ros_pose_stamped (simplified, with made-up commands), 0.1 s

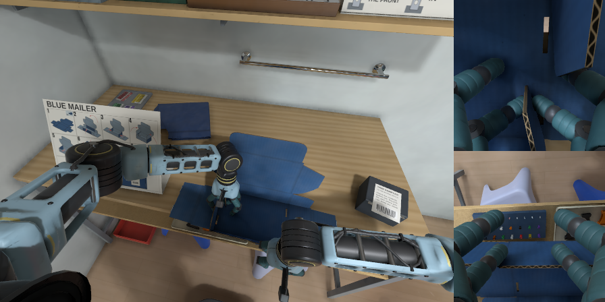R 293 -83 892, 9 0 -100, 1 100 0, 43, tips 19 -30 131, 19 29 131, -19 30 131, -19 -29 131. L 431 99 849, -19 0 -98, 0 100 0, 43, tips 19 30 131, 19 -30 131, -19 -6 125, -19 9 127. Base. Camera 129 18 1496, 64 16 -75, 24 -97 0
right_pose: {position: {x: 0.2925, y: -0.0827, z: 0.8923}, orientation: {x: 0.007, y: 0.999, z: 0.001, w: 0.047}}
right_gripper: {position: 0.0427}
right_thumb: {thumb_x: 0.0185, thumb_y: -0.0295, thumb_z: 0.1310}
right_index: {index_x: 0.0186, index_y: 0.0293, index_z: 0.1309}
right_middle: {middle_x: -0.0186, middle_y: 0.0297, middle_z: 0.1314}
right_ring: {ring_x: -0.0186, ring_y: -0.0294, ring_z: 0.1313}
left_pose: {position: {x: 0.4313, y: 0.0994, z: 0.8489}, orientation: {x: -0.002, y: -0.995, z: 0.000, w: 0.095}}
left_gripper: {position: 0.0432}
left_thumb: {thumb_x: 0.0188, thumb_y: 0.0298, thumb_z: 0.1313}
left_index: {index_x: 0.0186, index_y: -0.0296, index_z: 0.1314}
left_middle: {middle_x: -0.0186, middle_y: -0.0061, middle_z: 0.1255}
left_ring: {ring_x: -0.0186, ring_y: 0.0093, ring_z: 0.1274}
base: {forward: 0.0000, left: 0.0000, turn_left: 0.000}

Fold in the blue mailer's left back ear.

right_pose: {position: {x: 0.3173, y: -0.0826, z: 0.8893}, orientation: {x: 0.007, y: 0.999, z: 0.004, w: 0.054}}
right_gripper: {position: 0.0429}
right_thumb: {thumb_x: 0.0185, thumb_y: -0.0296, thumb_z: 0.1318}
right_index: {index_x: 0.0186, index_y: 0.0300, index_z: 0.1314}
right_middle: {middle_x: -0.0186, middle_y: 0.0300, middle_z: 0.1314}
right_ring: {ring_x: -0.0186, ring_y: -0.0297, ring_z: 0.1313}
left_pose: {position: {x: 0.4315, y: 0.0997, z: 0.8469}, orientation: {x: -0.004, y: -0.995, z: 0.002, w: 0.097}}
left_thumb: {thumb_x: 0.0187, thumb_y: 0.0299, thumb_z: 0.1316}
left_index: {index_x: 0.0186, index_y: -0.0296, index_z: 0.1315}
left_middle: {middle_x: -0.0186, middle_y: -0.0024, middle_z: 0.1241}
left_ring: {ring_x: -0.0186, ring_y: 0.0035, ring_z: 0.1251}
base: {forward: -0.0001, left: 0.0000, turn_left: 0.000}
